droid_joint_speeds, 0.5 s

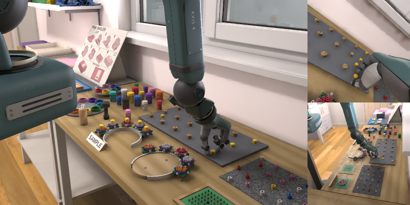R joints 20 62 110 -30 10, 556 -160 773, 5 9 -99, 88 -47 0, 11, tips 16 28 124, 16 65 125, 6 43 72. Torso joints 717. Camera -199 -489 1207, 77 55 -34, 58 -82 -1

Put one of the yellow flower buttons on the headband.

[0.00, 0.00, 0.00, 0.00, 0.00, 0.94, 0.000, 0.004, -0.002, 0.000, -0.008, -0.002, 0.001, 0.000, 0.000, 0.000]
